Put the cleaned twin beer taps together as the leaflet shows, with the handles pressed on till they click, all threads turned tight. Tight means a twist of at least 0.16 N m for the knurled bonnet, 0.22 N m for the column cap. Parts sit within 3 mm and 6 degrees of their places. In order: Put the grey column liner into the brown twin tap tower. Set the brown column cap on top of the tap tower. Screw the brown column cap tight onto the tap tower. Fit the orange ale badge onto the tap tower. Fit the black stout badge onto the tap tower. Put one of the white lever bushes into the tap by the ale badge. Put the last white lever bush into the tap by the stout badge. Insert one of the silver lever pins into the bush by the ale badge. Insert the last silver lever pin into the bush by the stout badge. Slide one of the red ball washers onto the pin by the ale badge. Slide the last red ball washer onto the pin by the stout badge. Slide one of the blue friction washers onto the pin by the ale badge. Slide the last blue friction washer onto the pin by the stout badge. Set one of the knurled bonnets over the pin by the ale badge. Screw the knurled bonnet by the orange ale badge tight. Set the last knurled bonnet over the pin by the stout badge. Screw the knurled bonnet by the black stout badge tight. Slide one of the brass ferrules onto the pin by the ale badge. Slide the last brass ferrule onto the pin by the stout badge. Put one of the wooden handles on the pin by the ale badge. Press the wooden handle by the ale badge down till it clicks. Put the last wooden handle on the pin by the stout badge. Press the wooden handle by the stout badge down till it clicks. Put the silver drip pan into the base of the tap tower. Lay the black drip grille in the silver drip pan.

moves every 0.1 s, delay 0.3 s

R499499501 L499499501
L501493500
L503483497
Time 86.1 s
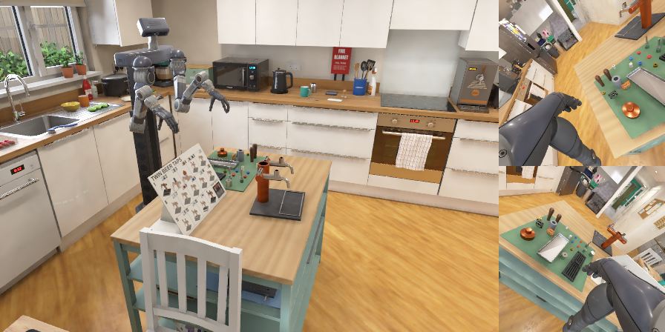C524 R382650716500600500595500470096t515488623i521606624m504606625r487607622l472604602e324657758 L448645797500600500405500531096t515512623i521394624m504394625r487393622l472396602e379648839

L510479489
L520480479
L522485477
L518491482
L510496490
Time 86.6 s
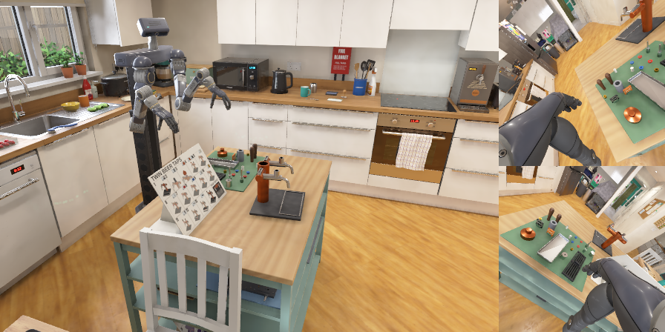C524 R382650716500600500595500470096t515488623i521606624m504606625r487607622l472604602e324657758 L454636790500600500405500531096t515512623i521394624m504394625r487393622l472396602e384640831

hold
hold
R499499502
hold
hold
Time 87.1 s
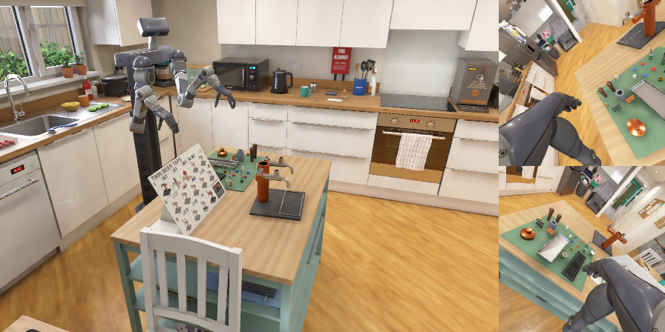C524 R382650716500600500595500470096t515488623i521606624m504606625r487607622l472604602e324657758 L458635786500600500405500531096t515512623i521394624m504394625r487393622l472396602e388636828

hold
L499499503
hold
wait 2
B501497498
B505491492
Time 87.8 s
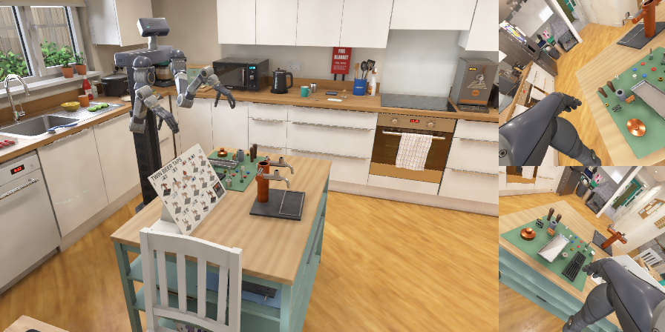C524 R382650716500600500595500470096t515488623i521606624m504606625r487607622l472604602e324657758 L458635786500600500405500531096t515512623i521394624m504394625r487393622l472396602e388636828

B510482483
B514472475
B518463468
B521456461
B524451456
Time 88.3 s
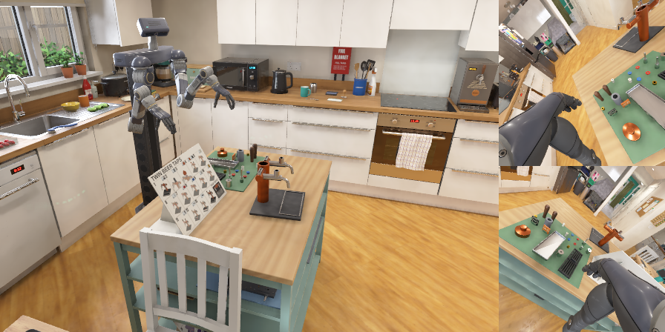C524 R378649707500600500594500465096t515488623i521606624m504606625r487607622l472604602e321657750 L457634774500600500406500535096t515512623i521394624m504394625r487393622l472396602e389636817

B526447452
B527443449
B527441448
B527442448
B527443449
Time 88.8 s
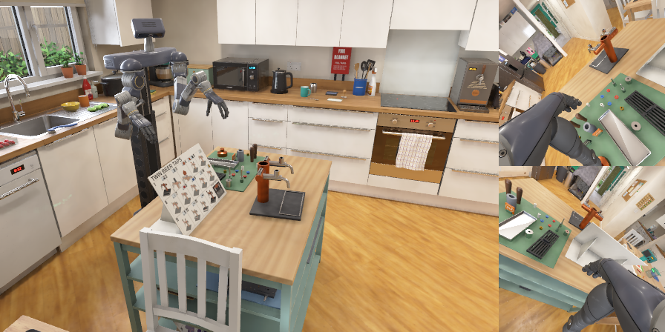C524 R357650670500600500586500449096t515488623i521606624m504606625r487607622l472604602e309657723 L447635721500600500414500551096t515512623i521394624m504394625r487393622l472396602e387636777

B526446451
B523451455
B521457461
B518463467
B514471474
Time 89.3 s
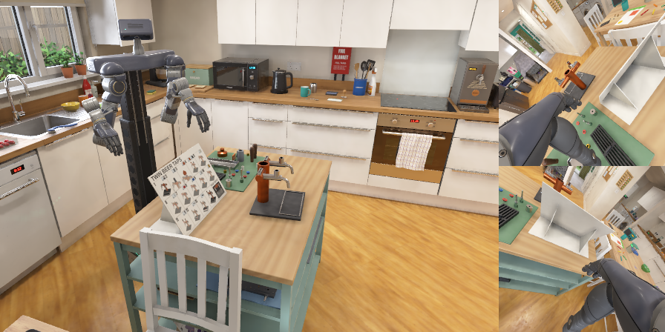C524 R324650631500600500574500433096t515488623i521606624m504606625r487607622l472604602e291657696 L423635663500600501426500568096t515512623i521394624m504394625r487393622l472396602e377636735

B510480482
B506489490
B504496494
B507496489
B514491475
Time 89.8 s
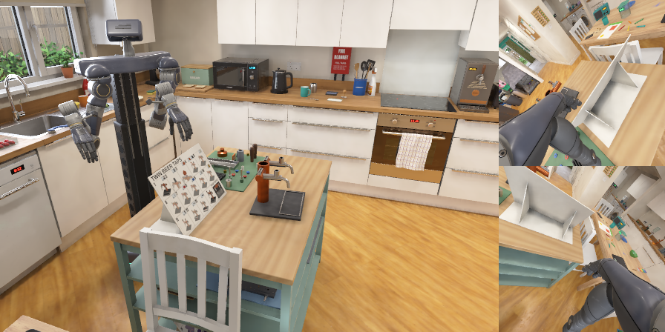C524 R310650619500600500569500427096t515488623i521606624m504606625r487607622l472604602e280657685 L411635644500600501431500573096t515512623i521394624m504394625r487393622l472396602e370636715

B523485461
B530480449
B535476439
B538473432
B540471429
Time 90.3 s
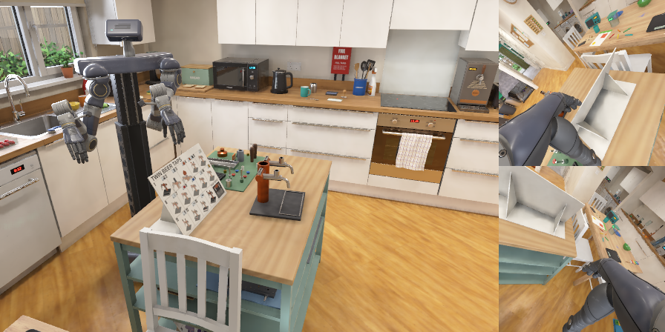C524 R298649613500600500560500420096t515488623i521606624m504606625r487607622l472604602e275657679 L401634626500600500440500580096t515512623i521394624m504394625r487393622l472396602e368636700

L499498504 B540471429
B539472431
B536474435
B532478442
B526482453
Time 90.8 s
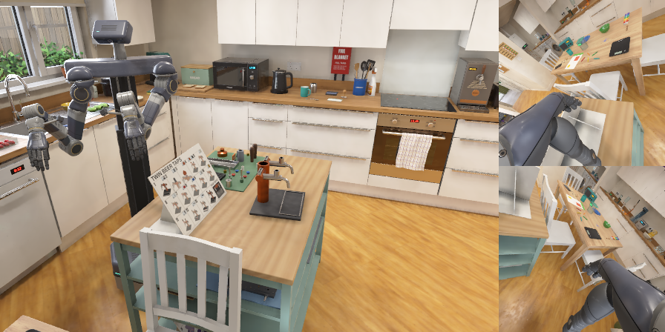C524 R264650598500600500536500407096t515488623i521606624m504606625r487607622l472604602e260657670 L366635583500600500464500593096t515512623i521394624m504394625r487393622l472396602e354636664

B520487465
B512492479
hold
hold
hold
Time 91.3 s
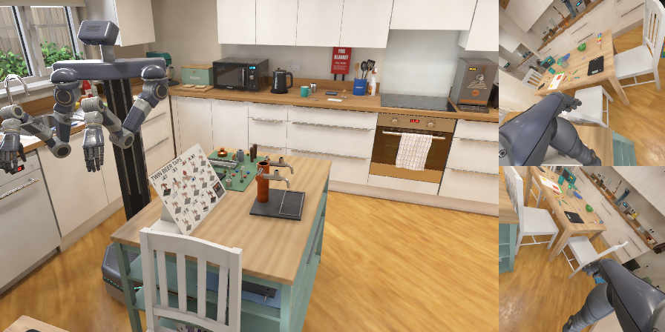C524 R242650594500600500521500402096t515488623i521606624m504606625r487607622l472604602e250657666 L340635563500600500480500598096t515512623i521394624m504394625r487393622l472396602e342636645

hold
hold
hold
hold
hold
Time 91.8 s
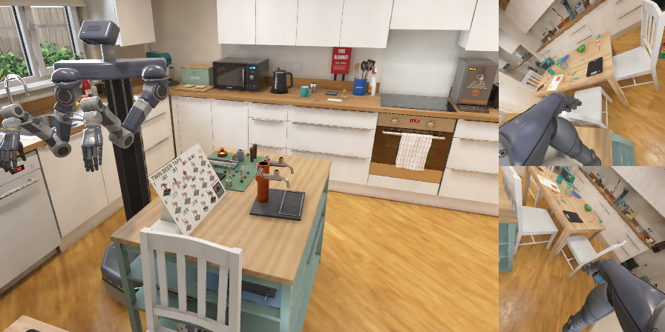C524 R242650595500600500521500402096t515488623i521606624m504606625r487607622l472604602e250657666 L341635564500600500479500598096t515512623i521394624m504394625r487393622l472396602e342636645

hold
hold
hold
Lr500502501
Li501500500m501500500r500525500l501510505
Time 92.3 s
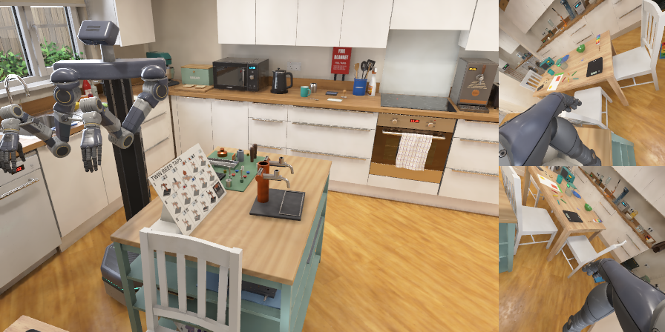C524 R242650595500600500521500402096t515488623i521606624m504606625r487607622l472604602e250657666 L341634564500600500479500598096t515512623i521394624m504394625r487393622l472396602e342636645

Li502500500m502500500r501555484l504540505
Lr502560458l507562484
Li502500500r502540445l506553457
Lr501514461l503526455
Lr501502483l500503472
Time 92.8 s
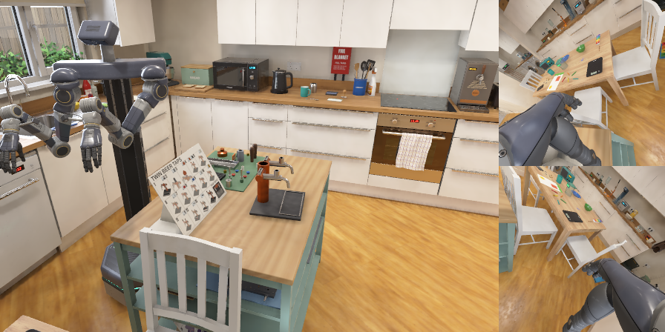C524 R242650595500600500521500402096t515488623i521606624m504606625r487607622l472604602e250657666 L341635563500600500479500598096t515512623i523395624m506394625r488446606l476435607e342636645

Lr501500496l500500493
L501496501t500495501i500508501m500505500l501500496
L503485502t500488501i500515501m500512500
L507474506500498500500i500514501m500512500
L520469514500495500500t500487500i500511500m500512500
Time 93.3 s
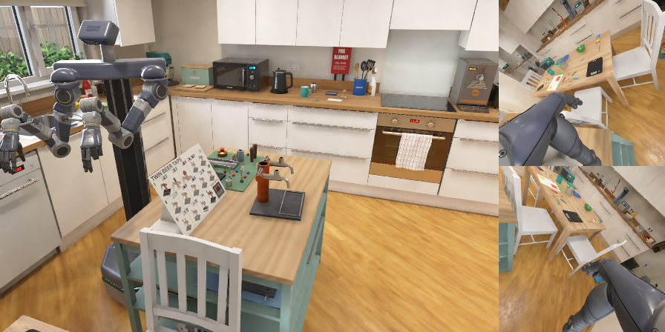C524 R242650595500600500521500402096t515488623i521606624m504606625r487607622l472604602e250657666 L341634563500600500479500598096t515511623i524396625m506395625r490460567l478462562e342636645

L534471522500492500500t500489500i500504500m500512500
L543480528500490500500t500493500i500504500m500505500e503499496
L547489530500488500500t500495500i500503500m500505500e496500503
L548496531500488500500t500495500i500502500m500501500r500500499e488498508
L547499531500488500500t500486499i499506499m500506499r500500497l500499498e485495509
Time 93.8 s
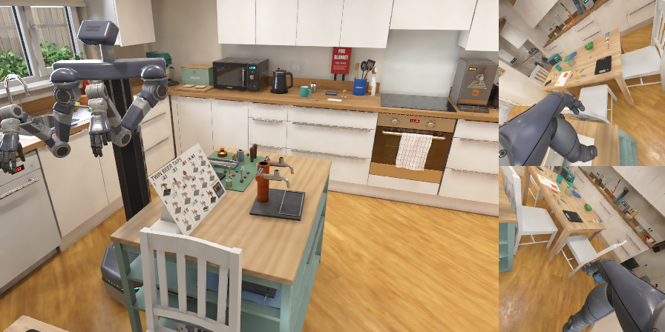C524 R242650595500600500521500402096t515488623i521606624m504606625r487607622l472604602e250657666 L354620572500600500469500595065t515493624i524413626m506413625r491460567l479461560e342632641

L547500531501488500500t500495500i500502500m500503500r500500499l500499500e485491506
L548500531501488499500t500503500i501500500m500501500r500500501e484487504
L548500531500488499500i500498500l500500501e484483501
L548500531500488499500i500499500e485478497
L548501531501488499500e490476492
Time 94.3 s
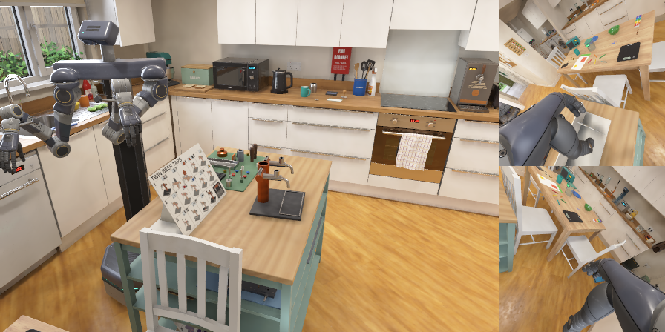C524 R242650595500600500521500402096t515488623i521606624m504606625r487607622l472604602e250657666 L382619590500600499446500584056t515487624i524416625m506417625r491460566l479460559e335628644

L548501531501488499500e502482485
L549500531500488499500e513490479
L549500531500488499500
L548500531500488500500
L547500531500488500500
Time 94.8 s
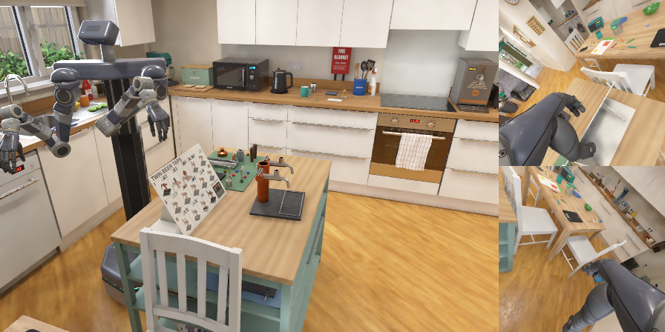C524 R242650595500600500521500402096t515488623i521606624m504606625r487607622l472604602e250657666 L405619605500600500430500571059t515490624i524416625m506416625r491460566l479461560e333618638

L547500531500488500500
L547501532500488499500e537488476
L545504535501488499500e537490480
L541507537501488500500
L538510539500488500500
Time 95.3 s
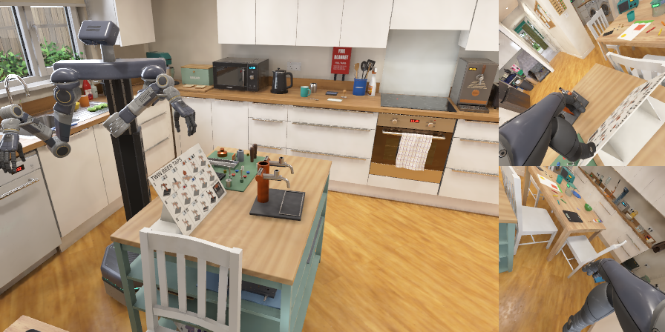C524 R242650595500600500521500402096t515488623i521606624m504606625r487607622l472604602e250657666 L431620622500600499415500553059t515490624i524416625m506416625r491460566l479461560e352612623

L535513542500488499500
L531516544500488499500
L528519545500488500500
L525521546500489500500e537504500
L522522546500489499500e535505503
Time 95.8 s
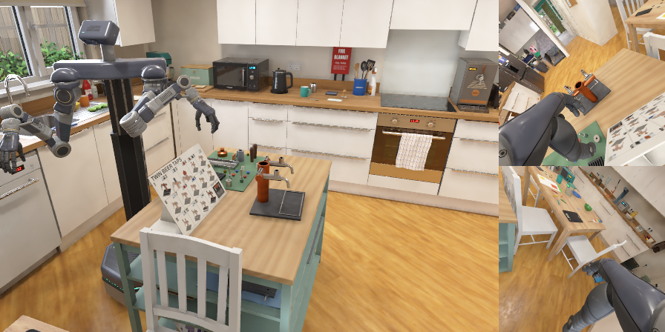C524 R242650595500600500521500402096t515488623i521606624m504606625r487607622l472604602e250657666 L452626645500600500405500532060t515490624i524416625m506416625r491460566l479461560e375611617

L519523546500489499500
L517525547500490500500
L516526547500490500500e534519515
L515526547500490499500
L514526547500490500500
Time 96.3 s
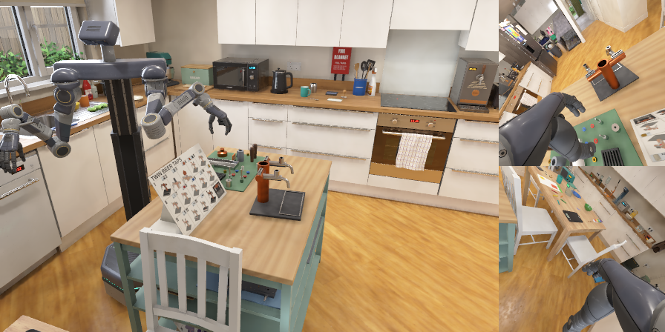C524 R242650595500600500521500402096t515488623i521606624m504606625r487607622l472604602e249657666 L463639670500600500401500512060t515490624i524416625m506416625r491460566l479461560e396614620

L514526547501489500500
L514526546501490499500
L514527546500490499500e527509522
L514527547500490500500e528507524
L514526547500490500500e525509526
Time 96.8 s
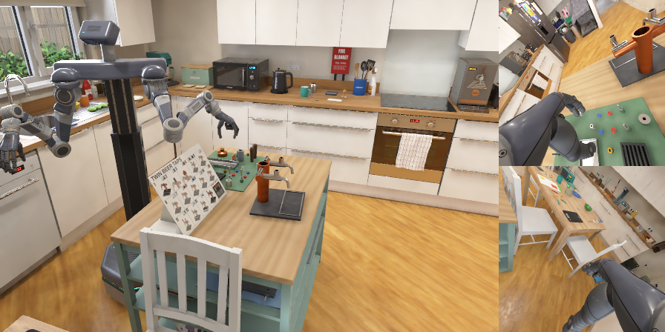C524 R242650595500600500521500402096t515488623i521606624m504606625r487607622l472604602e250657666 L471654696500600500400500492060t515490624i524416625m506416625r491460566l479461560e414623631

L514526547501490499500e522509527
L514526547501490499500e521507528
L514526547501490500500e520506530
L514526546500490500500e519505531
L514526544500490499500e516505531
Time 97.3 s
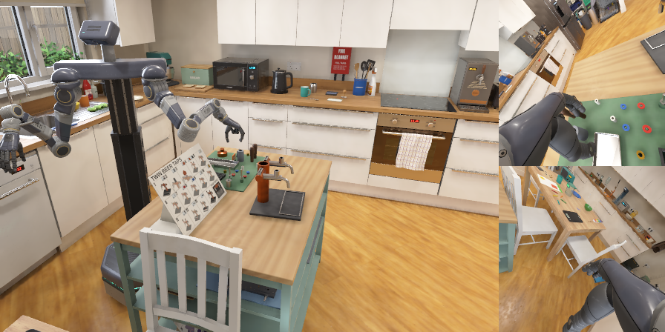C524 R242650595500600500521500402096t515488623i521606624m504606625r487607622l472604602e249657666 L479669722500600500404500473060t515490624i524416625m506416625r491460566l479461560e428627647

L512525540501491499500e512505528
L508522527501494500500e506505520
L504517513501497500500e501505510
L502509504
hold
